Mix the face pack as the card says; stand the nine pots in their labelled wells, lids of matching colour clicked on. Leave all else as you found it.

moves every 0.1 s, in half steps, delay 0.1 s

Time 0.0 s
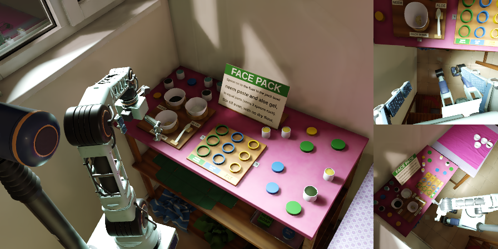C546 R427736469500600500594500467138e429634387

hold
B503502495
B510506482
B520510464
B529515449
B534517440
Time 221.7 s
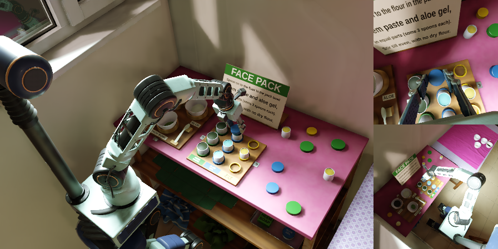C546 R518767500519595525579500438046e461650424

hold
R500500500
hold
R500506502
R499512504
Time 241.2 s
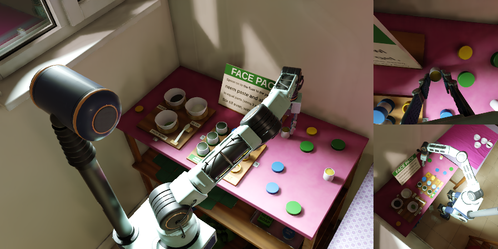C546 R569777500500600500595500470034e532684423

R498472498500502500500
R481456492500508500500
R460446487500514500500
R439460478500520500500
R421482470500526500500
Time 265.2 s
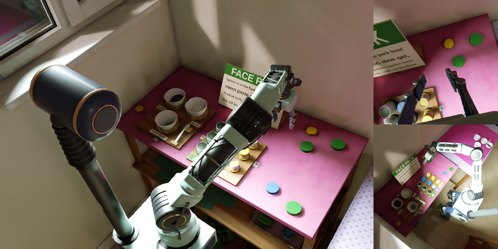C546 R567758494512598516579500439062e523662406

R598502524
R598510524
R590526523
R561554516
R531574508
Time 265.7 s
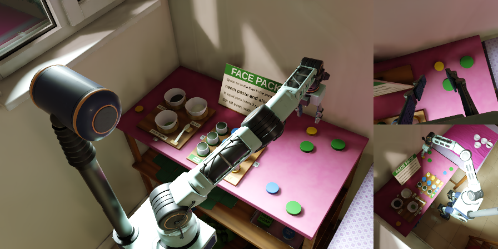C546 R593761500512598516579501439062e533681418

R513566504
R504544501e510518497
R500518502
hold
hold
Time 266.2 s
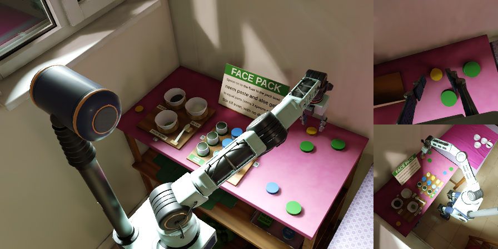C546 R597775501513598516579500439062e536690420

R500508500
R500518500
R500526500
R500530502
R500526502
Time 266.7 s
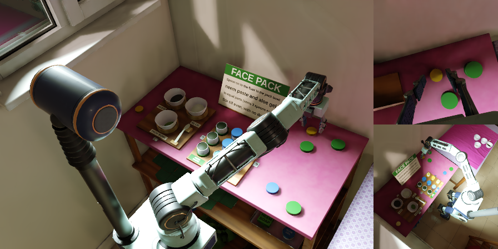C546 R597778501513598516579500438062e537691421

R500520502
R500510500
hold
hold
R500500500500500500471
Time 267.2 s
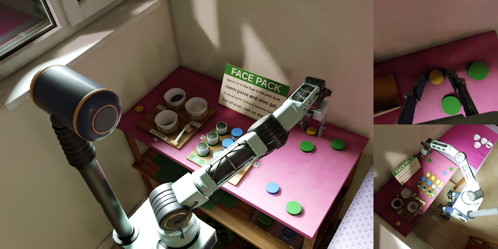C546 R597783502513598516579500438062e537693421

hold
hold
hold
hold
hold
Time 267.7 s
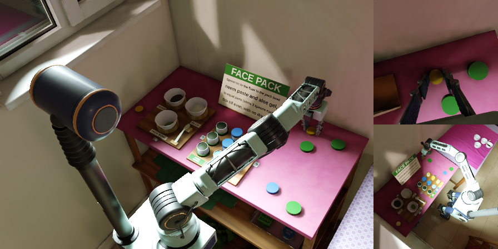C546 R597783502513598516579500438041e537693421

hold
R500500500500500500490
R500490500
R500476500
R490452497
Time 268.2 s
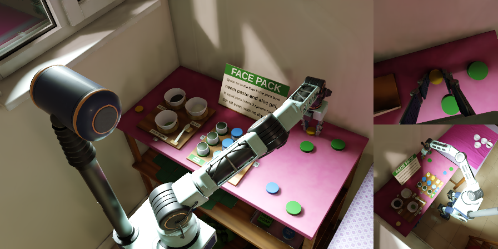C546 R597782502513598516579500438040e537693421

R473430493
R450426488
R425448482e474424457
R404472476
R398490475
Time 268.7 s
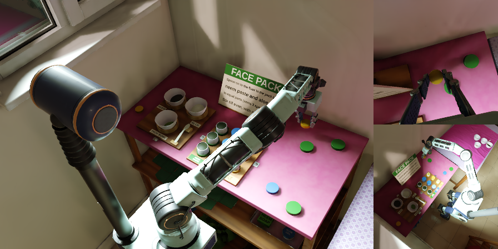C546 R587767499514598517579500438040e532677415

R396500475
R396502475
R396502473
R394502475e455452480
R398504477e457460483
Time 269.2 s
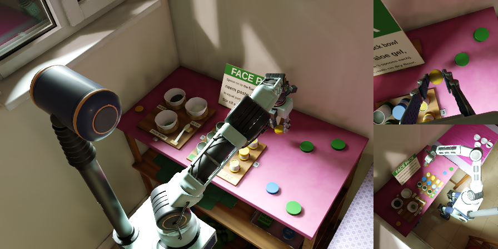C546 R558765492514598517579500438040e519659406

R400508477e456462490
R417510481
R444508487
R469506494
R488502498
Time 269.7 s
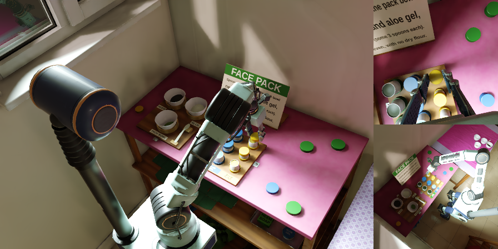C546 R535767486513598516579500438040e508649404

hold
hold
hold
hold
R500508500
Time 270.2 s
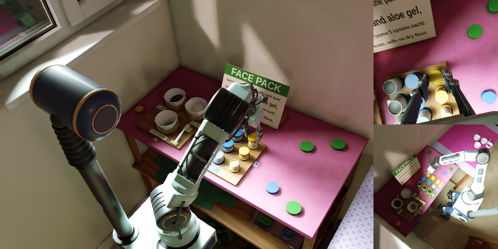C546 R533767486513598516579500438040e508649404

R500514502
R500520502
R500520502
R500520500
R500518500
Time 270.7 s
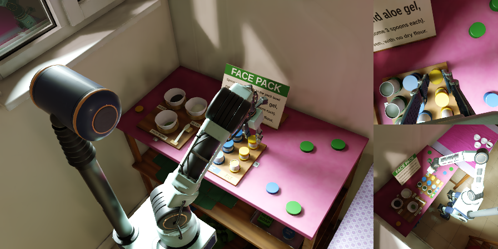C546 R533771486513598516579500438040e509650405

R500522500
R500526500
R500528500
R500526500
hold
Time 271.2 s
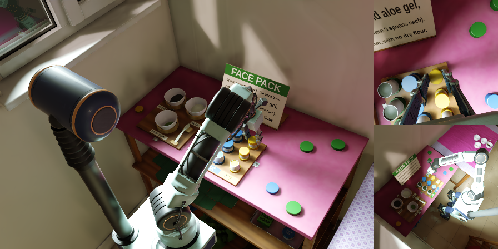C546 R534772486514598517579500439040e509650406

hold
R500514500
R500506500498500502510
R500504500
hold
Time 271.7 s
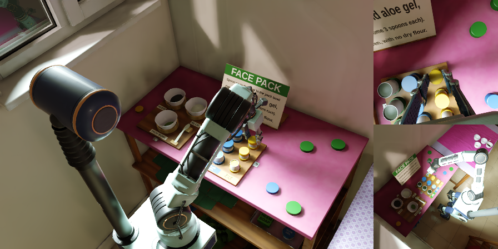C546 R534772486513598516579500439040e509650406

R498502500
hold
hold
hold
hold
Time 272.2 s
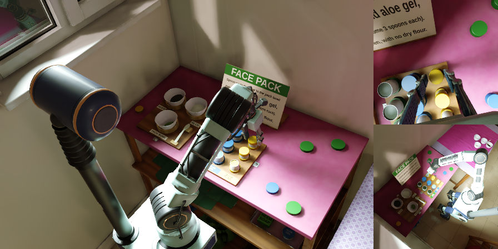C546 R533773486513598516579500439051e509650406

R502498500
R502484500
R506468499500500500523
R536462495496500502500
R572468493493500505500e538522483
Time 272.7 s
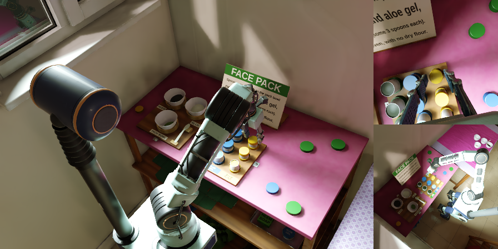C546 R534769486513598516579500439052e508649405

R598482491493500507500
R607496488491500507500
R607502488491502507500
R610502490491502507500
R610500490491500507500
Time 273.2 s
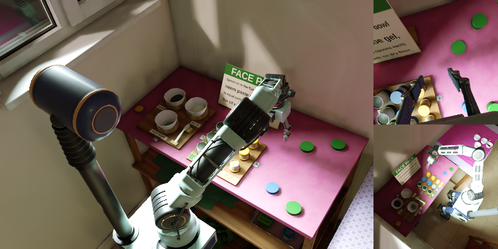C546 R559764484506599509579500438074e522659403

R606504490491500505500e552572528
R594524492492500503500
R578546494492500503500
R546550496
R518542500
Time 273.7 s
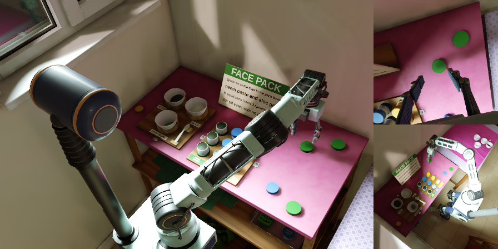C546 R585770481499600500579501439074e535679411

R504522499
hold
hold
hold
hold
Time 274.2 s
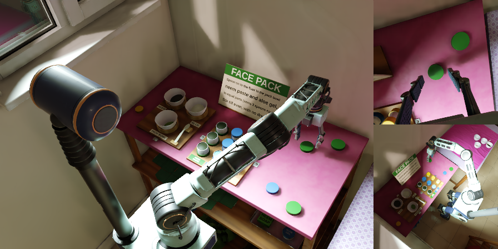C546 R588776481500600500579500438074e536683413

R500514502
R500528500
R500536500
R500532500
R500522500
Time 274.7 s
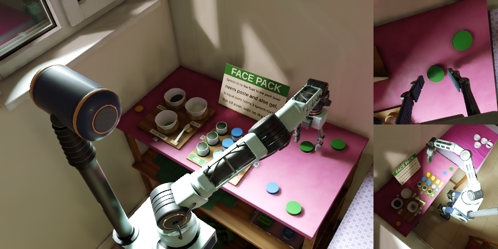C546 R588780481500600500579500438074e537685413

hold
R500500500
R500498500500500500471
hold
hold
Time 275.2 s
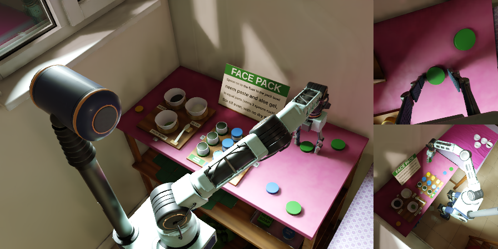C546 R588783481500600500579500438071e537686413

hold
hold
hold
R500498500
R500486500500500500490
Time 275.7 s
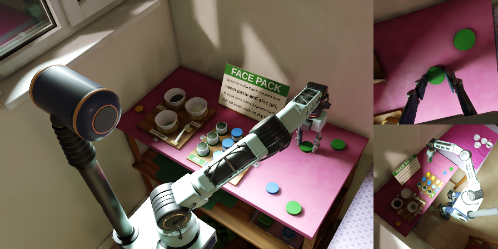C546 R588783481500600500579500438052e537686413

R496466501
R484440504
R469422506e480458488
R443428509
R421448512
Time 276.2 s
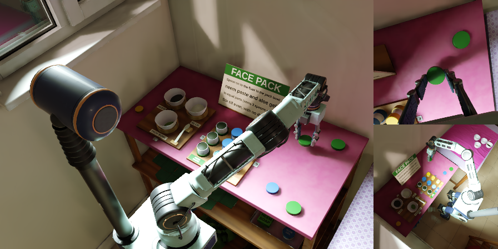C546 R584771482501600500579500438052e534679412

R403472517
R397488517
R395498518
R396500520e470466500
R396502520
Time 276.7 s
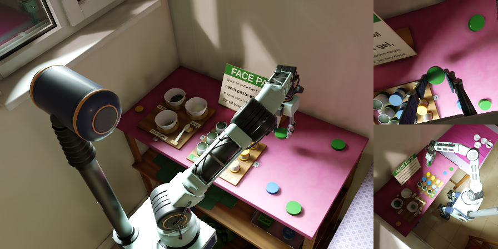C546 R559763486501600500579499438052e524664410

R395502518
R395500518
R396500520
R398500519e467482512
R395500518e469484512
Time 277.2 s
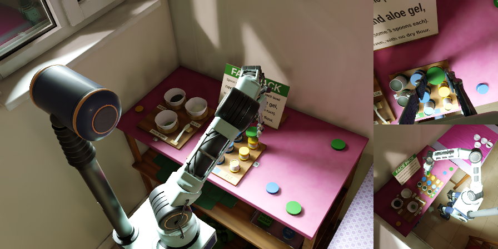C546 R530764491501600500579499438052e514656412

R395502518e468484516
R398508519e469488522
R400514519e471494526
R407518516e475498527
R433518511502500502500
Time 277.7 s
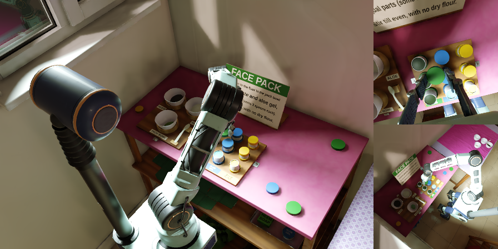C546 R502765495501600499579499438052e505653418

R457514508
R482506504
R494502503
hold
hold
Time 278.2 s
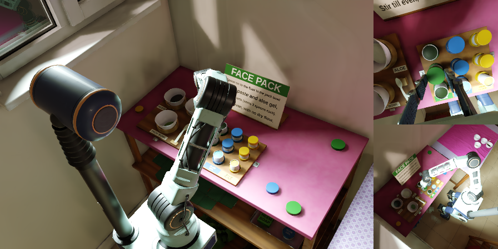C546 R491768497500600500579500438052e502653422

R500506498
R499512496
R498518496
R500520498
R500522500
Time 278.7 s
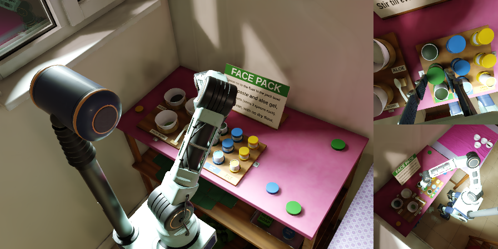C546 R491770497500600500579500438052e502653422

R498524500
R498522500
R498528500
hold
hold
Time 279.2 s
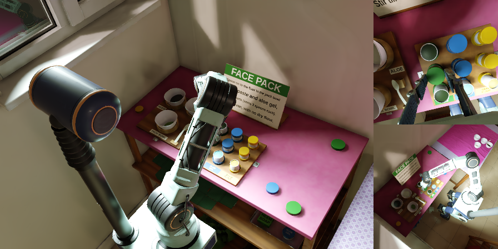C546 R491773497500600501579500438053e502654424

R500524500
hold
R498522500
R498512500
R498504500498500500510
